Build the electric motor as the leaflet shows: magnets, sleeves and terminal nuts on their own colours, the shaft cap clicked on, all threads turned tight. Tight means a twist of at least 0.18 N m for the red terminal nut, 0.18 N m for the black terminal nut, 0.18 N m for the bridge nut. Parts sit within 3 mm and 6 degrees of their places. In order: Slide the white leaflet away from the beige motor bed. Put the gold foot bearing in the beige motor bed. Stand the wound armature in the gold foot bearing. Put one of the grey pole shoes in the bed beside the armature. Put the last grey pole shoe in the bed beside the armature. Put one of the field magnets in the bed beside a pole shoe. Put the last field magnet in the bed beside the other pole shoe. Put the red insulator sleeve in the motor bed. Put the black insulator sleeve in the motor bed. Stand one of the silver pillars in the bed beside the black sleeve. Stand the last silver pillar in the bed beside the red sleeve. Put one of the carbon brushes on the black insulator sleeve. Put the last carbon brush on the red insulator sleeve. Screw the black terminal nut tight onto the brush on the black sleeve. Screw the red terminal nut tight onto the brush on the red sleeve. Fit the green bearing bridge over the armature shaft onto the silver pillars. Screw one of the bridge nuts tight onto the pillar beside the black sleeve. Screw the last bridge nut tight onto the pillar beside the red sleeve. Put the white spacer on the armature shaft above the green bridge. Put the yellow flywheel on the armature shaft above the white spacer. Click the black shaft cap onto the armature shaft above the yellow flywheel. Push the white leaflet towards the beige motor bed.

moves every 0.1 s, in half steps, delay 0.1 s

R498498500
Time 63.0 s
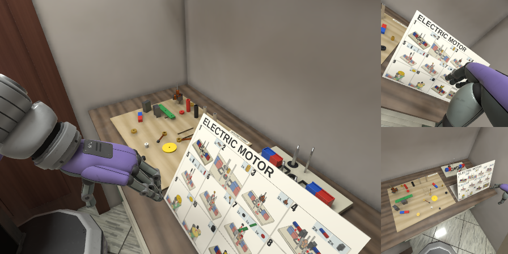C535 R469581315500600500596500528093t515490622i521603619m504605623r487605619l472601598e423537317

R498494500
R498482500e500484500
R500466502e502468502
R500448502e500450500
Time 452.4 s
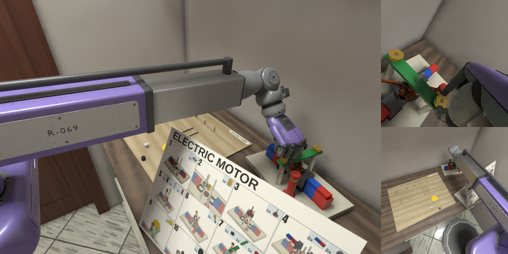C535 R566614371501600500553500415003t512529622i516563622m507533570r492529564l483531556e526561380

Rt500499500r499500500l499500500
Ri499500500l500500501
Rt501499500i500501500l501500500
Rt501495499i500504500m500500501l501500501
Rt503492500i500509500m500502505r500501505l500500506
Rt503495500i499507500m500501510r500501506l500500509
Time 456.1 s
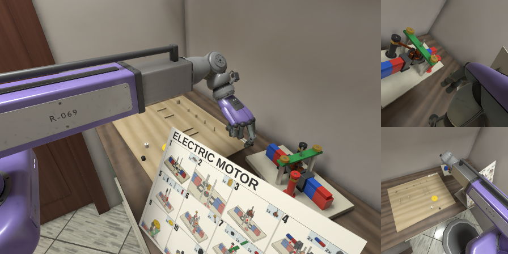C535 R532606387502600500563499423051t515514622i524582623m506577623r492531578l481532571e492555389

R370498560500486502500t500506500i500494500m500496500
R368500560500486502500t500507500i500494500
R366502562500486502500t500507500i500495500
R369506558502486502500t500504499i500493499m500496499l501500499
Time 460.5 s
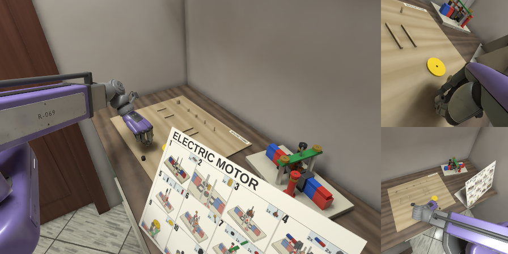C535 R452636424499600500584500445006t516537621i524560622m506556623r492528569l484530561e421580413

R522414490t500513495r500500496l500500498
R538414485
R553418480
R566424474t500512495r499500497l500501499
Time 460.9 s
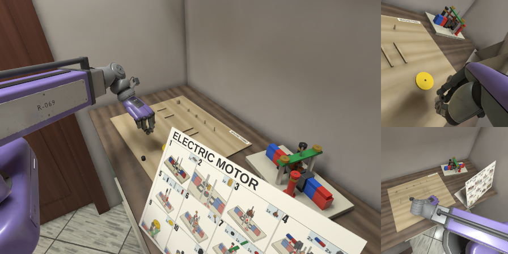C535 R457621422499600500584501445006t515537621i524560622m506556623r493528566l483530558e424568411

R579434468
R590444464
R601452460
R608460458
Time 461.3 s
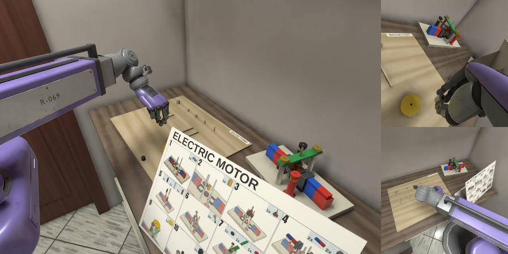C535 R472609417499600500584501445006t515537621i524560622m506556623r492528564l483531557e436557406

R612468457
R619476456
R623482454
R626488451
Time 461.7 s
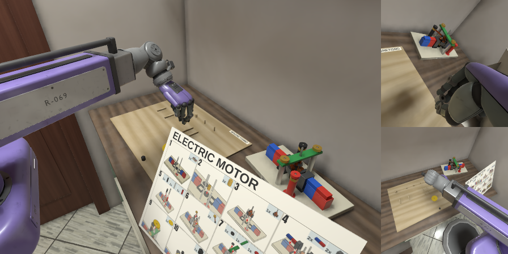C535 R494603409499600500584501445006t515537621i524560622m506556623r492528564l483531557e453552400

R630490450
R632494448
R636498449
R639500447
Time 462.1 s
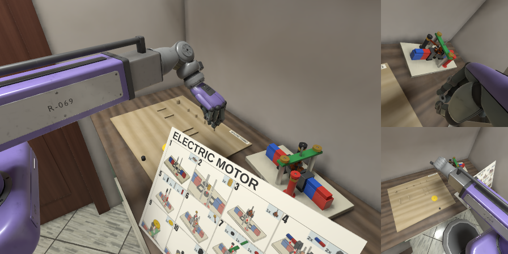C535 R519601399498600500584501445006t515537621i524560622m506556623r492528564l483531557e474550394

R639498447
R637498447
R637498447
R637500447
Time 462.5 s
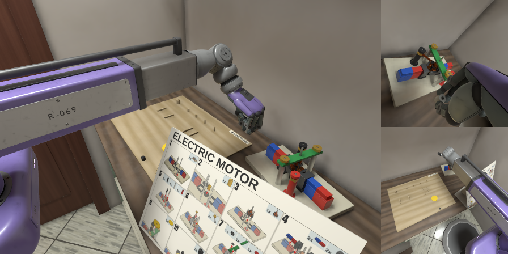C535 R545601390498600500584501445006t515537621i524560622m506556623r492528564l483531557e497550388

R634500449
R632500450501502496500
R614498457
R588498468
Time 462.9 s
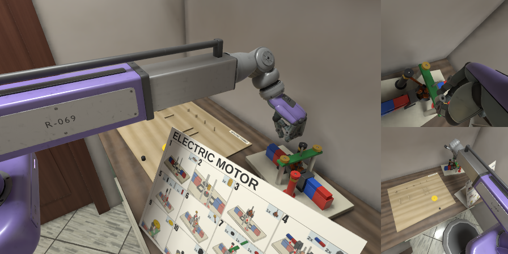C535 R570601380499600500583501445006t515537621i524560622m506556623r492528564l483531557e521551381

R553498480
R525498488
hold
hold
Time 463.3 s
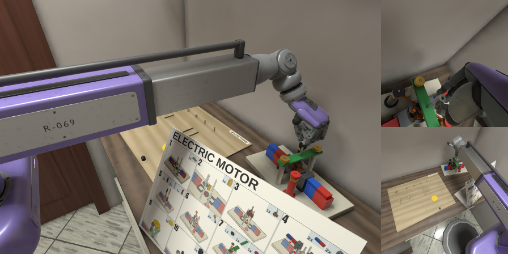C535 R580601377500600500583500445006t515537621i524560622m506556623r492528564l483531557e532551378

hold
hold
R498498500
R496498499
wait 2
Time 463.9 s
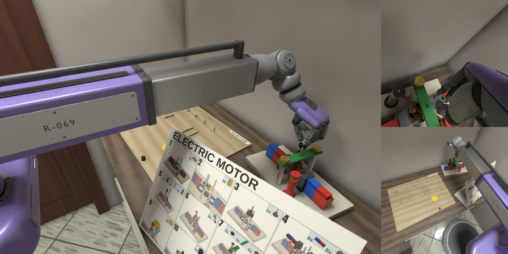C535 R580601377500600500583500445006t515537621i524560622m506556623r492528564l483531557e532551378

hold
R498510500496498501500
R498518500494498501500
R498516500
R498506500498500500500
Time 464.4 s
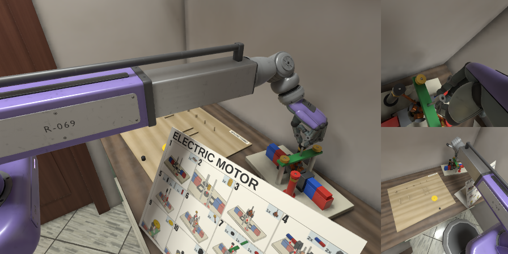C535 R579604377500600497584499445006t515537621i524560622m506556623r492528564l483531557e532552379

hold
Rt500511496i498493498r500501498
hold
R496500497
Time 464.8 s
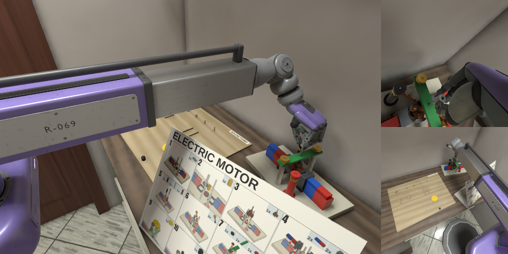C535 R579604377500600497584498445006t515537621i524560622m506556623r492529564l483531557e532554379

R496504497500500498500
R496506499
R498508500498502498500
R498508498
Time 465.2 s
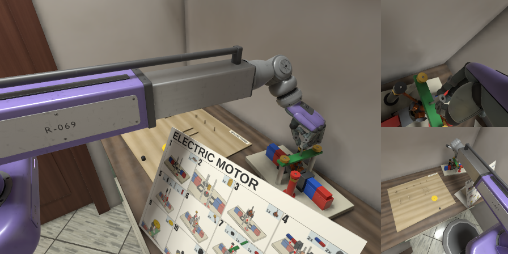C535 R579605377500600497584498445006t515537621i523560622m506556623r492529564l483531556e531554379

R498510498
R498510498
R498510498
R498510498
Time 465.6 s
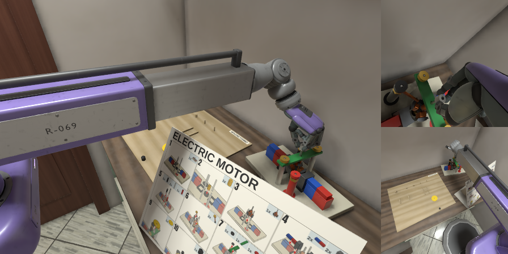C535 R579608377501600496583497445006t515537621i523560622m506556623r492529564l483531556e531557380

R498512498
R498512498
R498512498
R498510498
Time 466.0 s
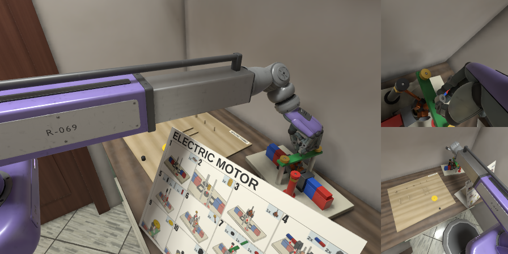C535 R579610377501600496583497445006t515537621i523560622m506556623r492529564l483531556e531559380

R498510500
R498510500
R498510498
R498508498
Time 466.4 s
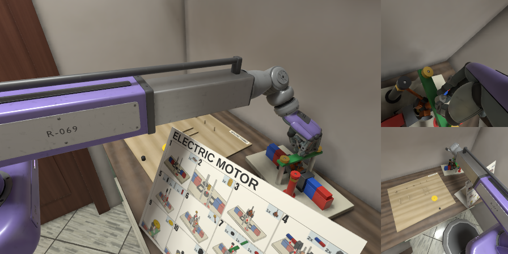C535 R579613377501600496583497445006t515537621i523560622m506556623r492529564l483531556e531561380

hold
hold
hold
R498498498502498500500t499508498i499495499m500495498r500500499
Rt500502499i500499499m500499499r500500499
